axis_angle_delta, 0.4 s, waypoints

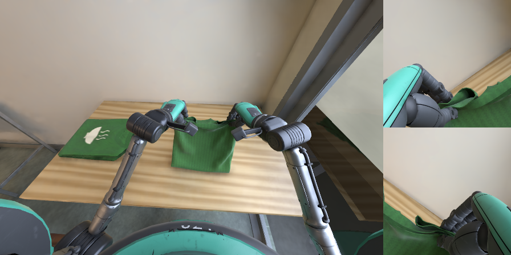R 450 -127 1073, 42 21 -88, 88 15 46, 0, tips 15 36 125, 21 51 126, 3 50 127, -12 47 122, -27 49 109. L 453 51 1074, 40 -20 -89, -89 16 -43, 0, tips 15 -36 125, 21 -52 126, 4 -52 126, -12 -48 122, -28 -49 109. Base. Head 3 46. Camera 92 4 1418, 68 4 -74, 5 -100 0

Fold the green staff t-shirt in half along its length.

right position: 3.1 0.7 -0.4; rotation: 0.07 -1.00 0.00 0.2; thumb: 0.6 4.3 -2.5; index: -0.2 -2.5 -1.3; middle: 0.3 -1.5 -0.9; ring: 0.0 0.0 0.0; little: 0.0 0.0 0.0
left position: 3.1 0.7 -0.4; rotation: -0.40 -0.70 -0.60 0.7; gripper: 0.0; thumb: 0.6 -4.5 -2.6; index: -0.3 2.6 -1.4; middle: 0.2 1.3 -0.7; ring: 0.0 0.1 -0.1; little: 0.0 -0.1 0.0
